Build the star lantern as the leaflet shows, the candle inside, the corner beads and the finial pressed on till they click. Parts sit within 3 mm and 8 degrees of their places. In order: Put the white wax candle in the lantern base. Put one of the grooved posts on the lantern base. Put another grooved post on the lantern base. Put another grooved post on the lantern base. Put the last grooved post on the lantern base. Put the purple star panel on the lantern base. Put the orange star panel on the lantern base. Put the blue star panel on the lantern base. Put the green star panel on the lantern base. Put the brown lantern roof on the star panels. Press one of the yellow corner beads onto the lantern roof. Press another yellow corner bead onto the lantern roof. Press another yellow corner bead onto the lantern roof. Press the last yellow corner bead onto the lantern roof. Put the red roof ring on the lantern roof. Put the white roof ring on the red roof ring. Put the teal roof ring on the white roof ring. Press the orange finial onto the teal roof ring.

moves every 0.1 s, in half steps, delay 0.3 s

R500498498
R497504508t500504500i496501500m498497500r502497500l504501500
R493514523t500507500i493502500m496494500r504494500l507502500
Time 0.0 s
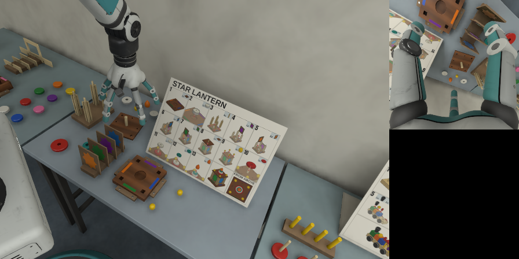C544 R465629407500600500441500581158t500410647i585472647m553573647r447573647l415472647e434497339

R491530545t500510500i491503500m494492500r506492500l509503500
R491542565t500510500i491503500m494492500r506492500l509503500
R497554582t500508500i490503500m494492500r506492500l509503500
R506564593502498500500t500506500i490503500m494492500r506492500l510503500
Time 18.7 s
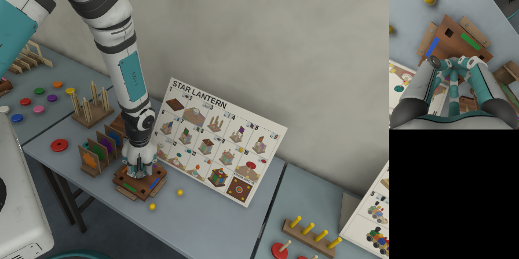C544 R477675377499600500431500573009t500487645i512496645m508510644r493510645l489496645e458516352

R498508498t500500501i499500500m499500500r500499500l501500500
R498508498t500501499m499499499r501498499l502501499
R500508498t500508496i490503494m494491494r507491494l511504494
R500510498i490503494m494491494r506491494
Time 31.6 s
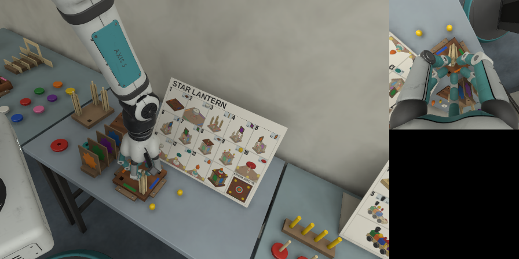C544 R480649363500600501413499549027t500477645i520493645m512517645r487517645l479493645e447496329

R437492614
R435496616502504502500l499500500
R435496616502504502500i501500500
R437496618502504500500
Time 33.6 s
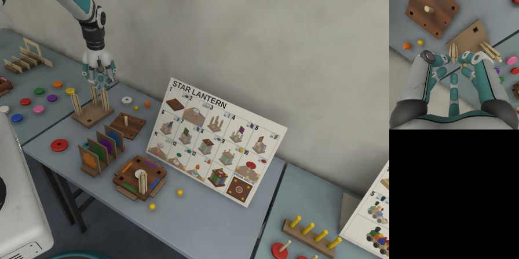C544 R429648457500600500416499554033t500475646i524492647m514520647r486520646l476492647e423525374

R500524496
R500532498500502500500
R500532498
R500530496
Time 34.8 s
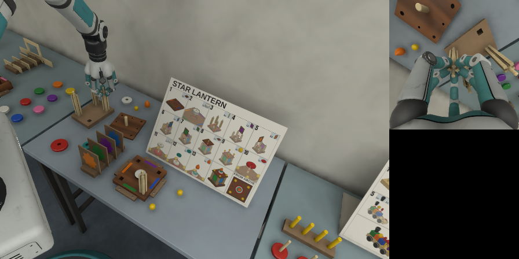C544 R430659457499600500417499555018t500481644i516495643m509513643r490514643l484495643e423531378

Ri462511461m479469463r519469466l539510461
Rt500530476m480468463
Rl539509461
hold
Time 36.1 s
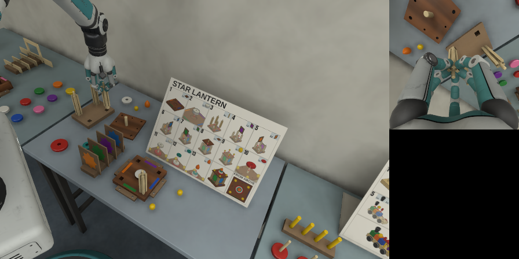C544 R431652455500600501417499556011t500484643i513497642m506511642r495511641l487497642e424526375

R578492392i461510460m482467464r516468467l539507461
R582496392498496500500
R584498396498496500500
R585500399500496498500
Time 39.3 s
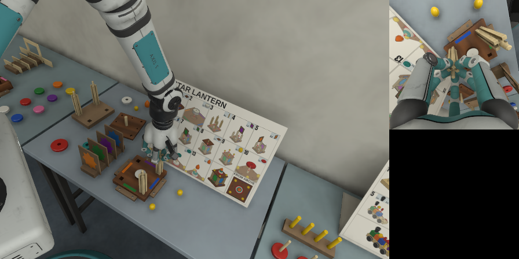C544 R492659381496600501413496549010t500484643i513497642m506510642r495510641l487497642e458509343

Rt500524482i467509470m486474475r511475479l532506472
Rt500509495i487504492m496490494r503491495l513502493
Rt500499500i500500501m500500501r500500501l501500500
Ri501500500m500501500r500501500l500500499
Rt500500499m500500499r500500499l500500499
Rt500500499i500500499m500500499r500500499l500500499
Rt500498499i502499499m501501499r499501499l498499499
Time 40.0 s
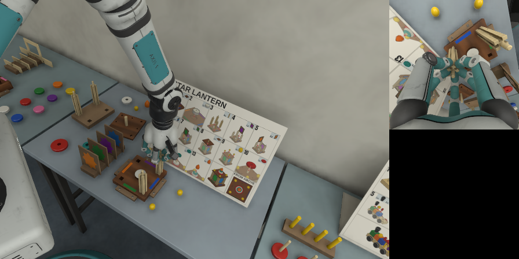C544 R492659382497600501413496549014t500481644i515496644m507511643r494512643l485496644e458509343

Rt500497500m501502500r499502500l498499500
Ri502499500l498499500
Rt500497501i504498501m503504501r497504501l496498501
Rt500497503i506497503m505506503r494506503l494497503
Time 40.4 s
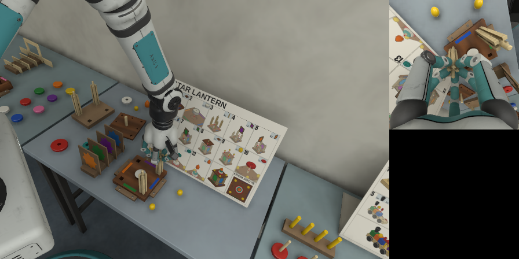C544 R492660381496600501413496549017t500480643i517496643m508513643r493513642l484496642e458509343

Rt500497502i506497503m506506503r494506503l493497503
Rt500497502i505498503m505505503r495505503
Rr497503502l496499501
Rt500498501i502499501m502502501r498502501l498499501
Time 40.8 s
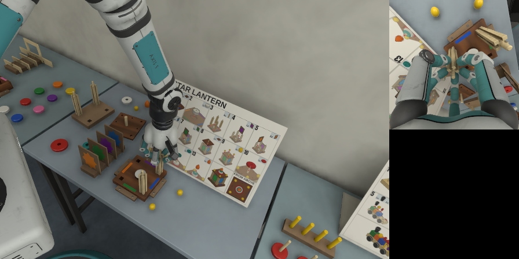C544 R492660381496600501413496549028t500476645i521494645m511518644r489518644l479494644e458509343

R500496498
R500484498m501501500
R498470498
R498454496i501500500
R496442500
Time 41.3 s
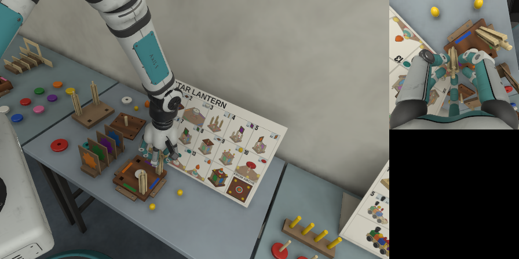C544 R492659382496600501413496549037t500473646i525492647m515521647r485522646l474492646e458509343

R480444514r499500500
R457454529t500502500i498501500m499499500r500499500l501500500
R430466551t500503499i496501499m498497499r502497499l503501499
R408476566500502500500t500509496i487504494m492489494r508490494l512504494
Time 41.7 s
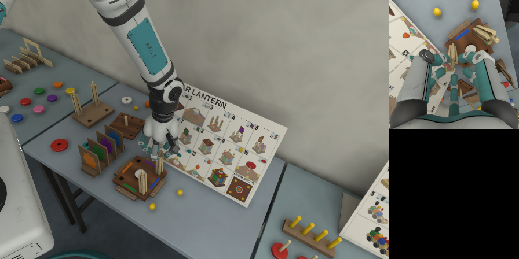C544 R492650382497600501413496549038t500473647i526492647m516522647r485522646l474492646e454504339

R397486577t500501500i499500500m500499500r501499500l501500500
R393492579500502500500t500504499i494502498m497495498r503496498l505502498
R391496581500504500500t500496502i505498503m503504503r497504503l495498503
R391498579
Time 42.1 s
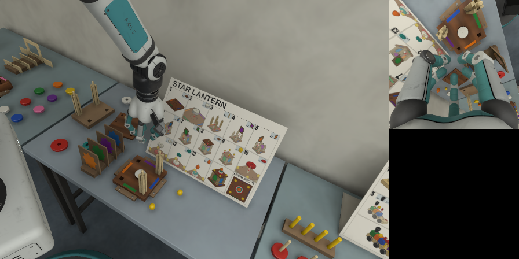C544 R478643392497600501413497550029t500477645i521493645m513518645r487518645l478493645e444500340

R391498579500502500500
R393500581502504498500
R391502581502504498500m501501500
R391504581i501500500
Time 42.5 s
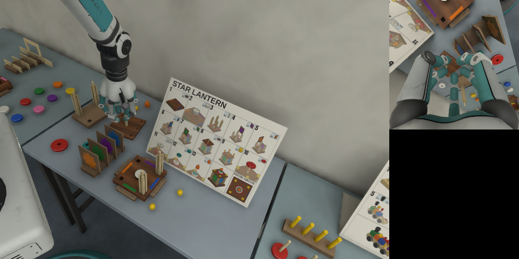C544 R457642408498600500414498551028t500477646i520493645m513517645r487518645l479493645e434501347

R393506581500502500500
R395508579
R404510570
R417510559502502500500
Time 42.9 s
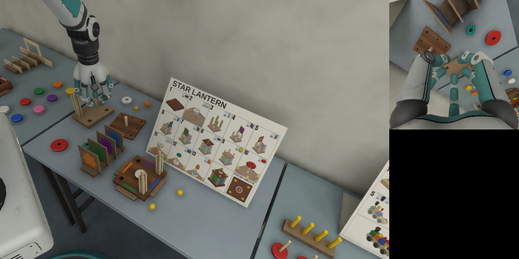C544 R431643427500600500415500553033t500475646i523492647m515520646r486520646l476492646e423506357

R441514540
R463516524
R485512510
hold
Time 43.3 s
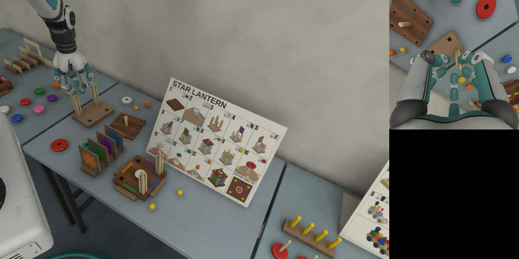C544 R410645443501600500416501554033t500475646i524492647m515520646r486520646l476492646e413515366

R500498496
hold
R500500496
R500512496
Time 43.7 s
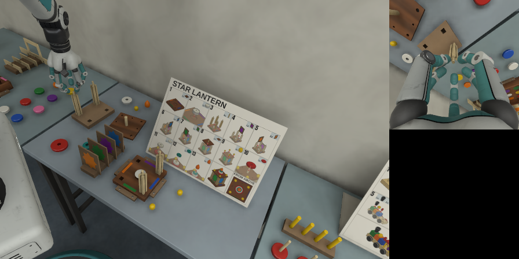C544 R405648447500600500416500555033t500475646i524492647m515520646r486520646l476492646e411518369

R502526496
R502532498
R500532498
R500530496
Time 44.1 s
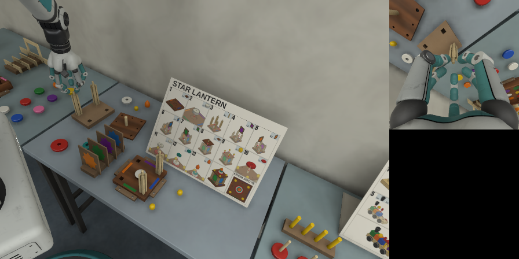C544 R405649447500600501416500555033t500475646i524492647m515520646r486520646l476492646e411519369

R500522498t500501500i498500500m499499500r500499500l501501500
R500516498t500502499i496501498m498498499r502498499l503501499
R500508498t500511494i484505491m490487492r509487492l515505492
Rt500502500i499501500m499499500r501499500l502501500
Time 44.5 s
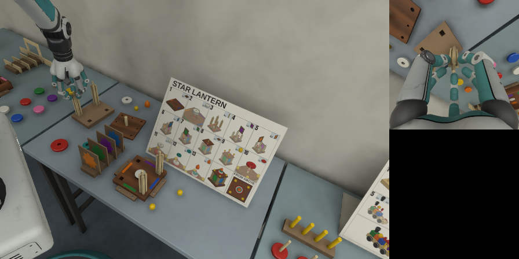C544 R405656447500600500416500555033t500475646i524492647m515520646r486520646l476492646e411523372

Rt500505498i493503497m495493497r504494497l508503497
Rt500514492i480506487m488484487r511484488l520506487
Rt500528479i464512467m478469467r522469468l536512467
R498498498t500531476i462511462m479469464r522469464l538511461
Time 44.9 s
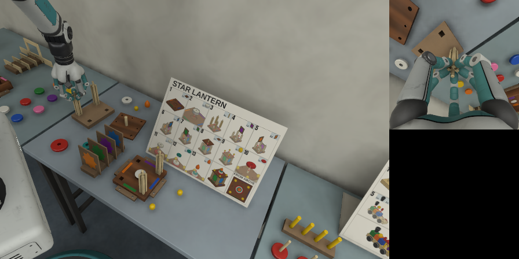C544 R405659447500600500416500555018t500481644i515495643m510513643r491513643l483495643e411524373

Rm481470466r520470466l537510463
Rm482469466
R500498496t500529477i463509464r520469465
hold
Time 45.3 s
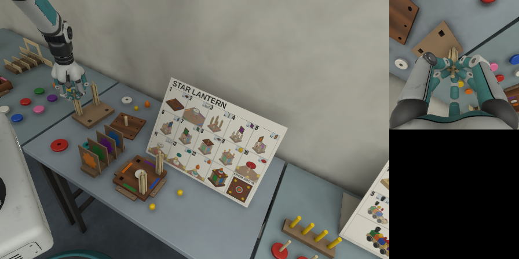C544 R405659447500600501416500555011t500483643i513497642m505511641r494511641l486497642e411524373

R500496496
R500484498
R500472496
R507464493m484468467r519469465l538509463
R520462486
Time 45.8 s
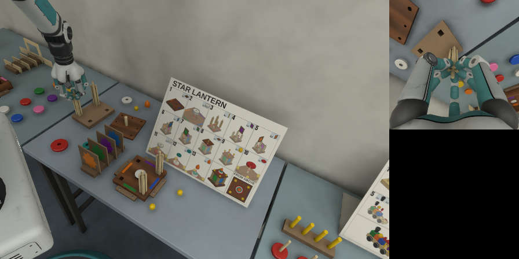C544 R405659447500600501416500555011t500484642i513498641m505511641r494511641l486497642e411524373

R543472473
R569484459
R590490445500498502500
R603492437
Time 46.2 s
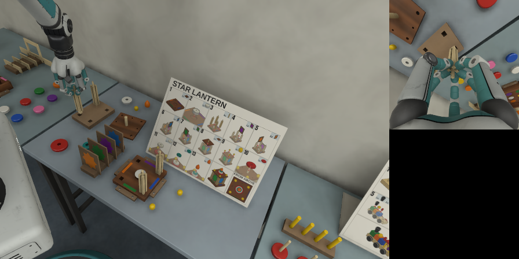C544 R408651445500600501416500555011t500484642i513498641m505511641r494511641l486497642e412520370

R610494434500498500500t500530476i463508463m485468467r518469465l538510462
R612494436500496498500
R613494438500496498500
R612494436
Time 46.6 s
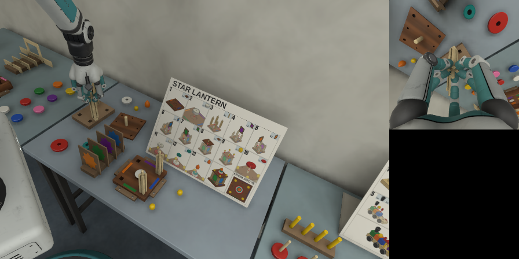C544 R428650433499600501416499554011t500484642i513498641m505511641r494511641l486497642e421513364

R607496427500496498500t500529476m486468468
R595498418
R573500399
R545500384498498500500
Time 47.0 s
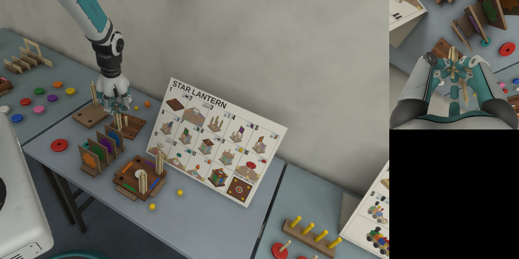C544 R453649420499600501414499552011t500484642i513498641m505511641r494511641l486497642e433508357

R511502377498496498500
R485506378500498498500m487468469r517469466l538510461
R474508389
R476508405
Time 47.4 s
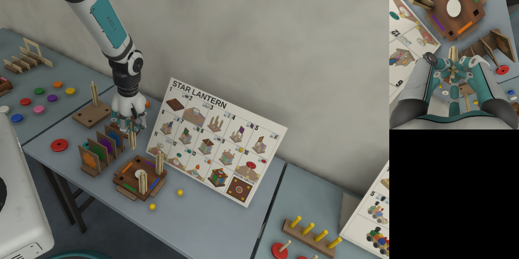C544 R466649401499600501413499550011t500484642i513498641m505511641r494511641l486497642e441503348

R485514434
R492518463498498500500
R496514483i462508463m488467470
hold
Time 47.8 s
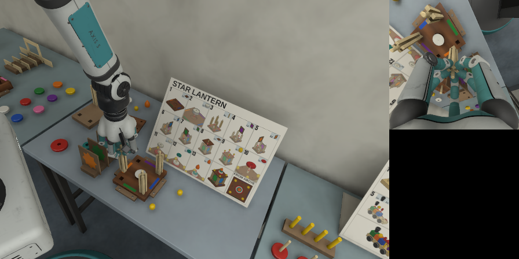C544 R463651378500600502413499549011t500484642i513498641m505511641r494511641l486497642e439497338

hold
Ri462507462m489467470r516468467l538511461
R500498496502500500500
R498502496504498502500
R498506496506496503500
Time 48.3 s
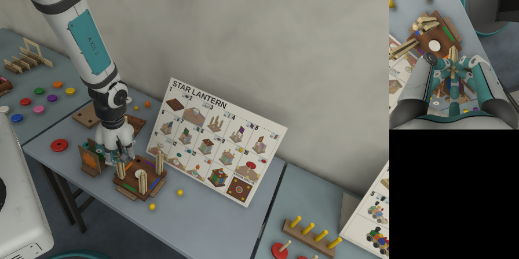C544 R462654373500600501413500548011t500484642i513498641m505511641r494511641l486497642e440498338

R498506498506498503500
R498506498
R500506498502500500500
R500506498i462507463m490467471r515468467
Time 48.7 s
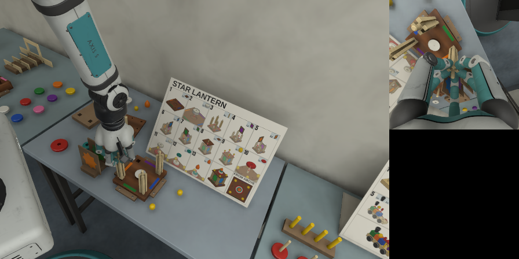C544 R461655373499600503412497547011t500484642i513497641m505511641r494511641l487497642e441498338

R500506496
R500508496
R498510498
R500510498
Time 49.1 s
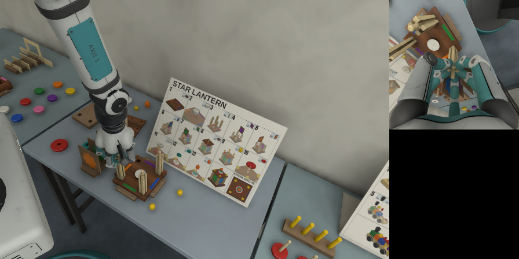C544 R461657373498600505412496547011t500484642i513497642m505511641r494510641l487497642e442499339

R500506498
R500504496
Rm491467472r514468468l538510460
hold
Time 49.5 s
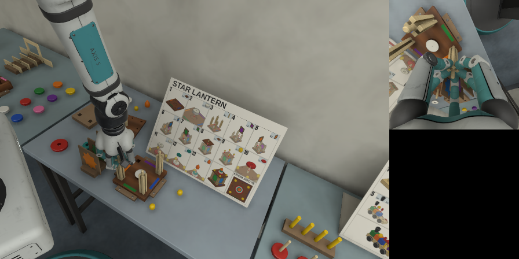C544 R461658373498600505412496547011t500484642i513497642m505511641r494510641l487497642e444500341

R500500498
hold
Rt500524483i469507474m491473479r514476477l532508472
Rt500509495i488502493m497491495r504490494l512503492
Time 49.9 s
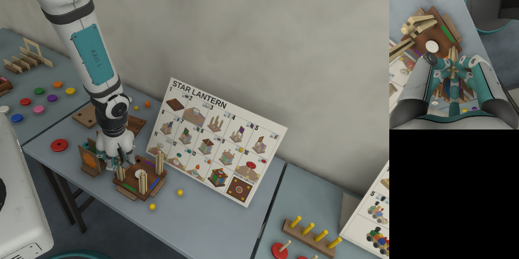C544 R461659373498600505412496547011t500484642i513497642m505511641r494510641l487497642e444501341

Rt500499500i499500500m500499500r500499500l501500500
Ri500499500m500500499r499500500l500499500
Rt500500499m500500499r500500499l500500499
Rt500500499i500500499m500500499r500500499l500500499
Rt500498499i502499499m501502499r499502499l498499499
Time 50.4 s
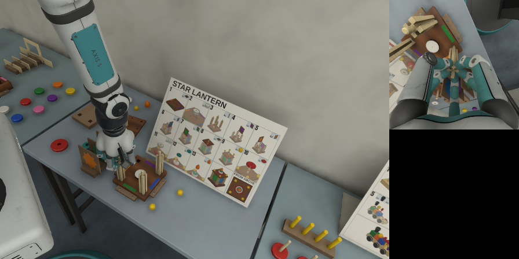C544 R462659373498600505412496547013t500482643i514497642m506512642r493511642l485497643e444501341

Rt500497500i503499500m502502500r498503500
Ri502499500r499502500l498499500
Rt500497501i504498501m503503501r497504501l496498501
Rt500496502i506497502m505506503r495506503l494497503
Rt500496503i507497503m506507504r494506503l493497503
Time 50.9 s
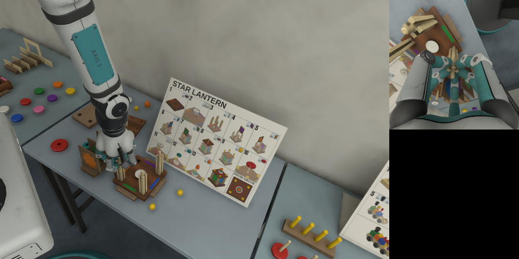C544 R461660373498600505412496547019t500479642i516496642m508514641r492514642l483496642e444501342

Rt500496503i506497503m506506504r495505503l494498503
Rt500497502i504498502
Ri503499501r498502501l498499501
R498496498i502499501
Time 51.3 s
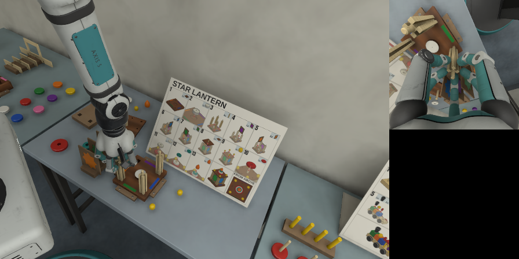C544 R461660373498600505412496547031t500475645i522494644m512519644r487519644l477493644e444501342

R498484498m501501500r499501501
R498470496
R500456496
R500446500t500502500i499500500m499499500r501499500l500500501
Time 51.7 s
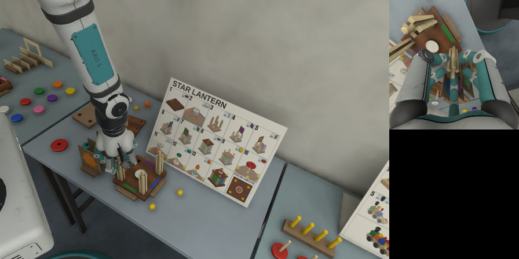C544 R461659373498600505412496547039t500472647i527492646m516522646r484522646l474492646e444501341

R492450517t500501500m500499500l501500500
R484460540t500508496i489504495m494491495r507490495l510503495
R470472569t500501500i499500500m500499500r501499500l501500500
R460480592498502500500t500502499i497501499m498498499r502498499l502501499
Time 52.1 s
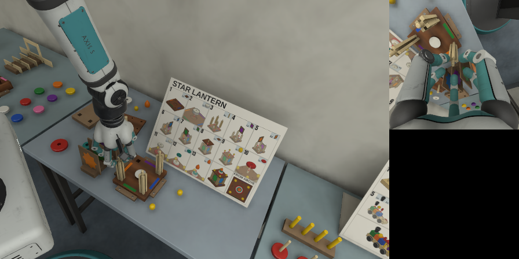C544 R461649373498600505412496547039t500473647i527491647m516523646r484522647l474492647e439496334

R450488607498504500500t500508497i489504495m493490495r507490495l512504495
R445492615500504502500t500499501i502500501m501502501r499502501l498499501
R445496615500504502500t500500501i499500500m500499500r501499500l501500500
R445496615500504500500t500495503i507497504m504506504r495506504l493498504
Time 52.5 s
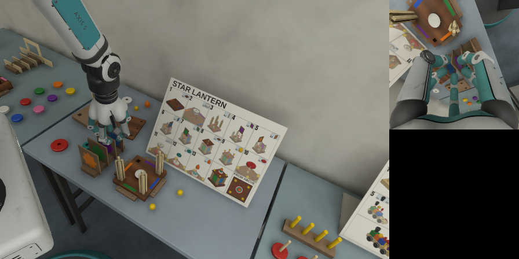C544 R454644390499600504412497548030t500477645i522493645m514519645r487518645l478493645e433495336

R443496617500506500500r497504502
R443496617500506500500
R445498617498504500500
R445500615498504500500t500499500
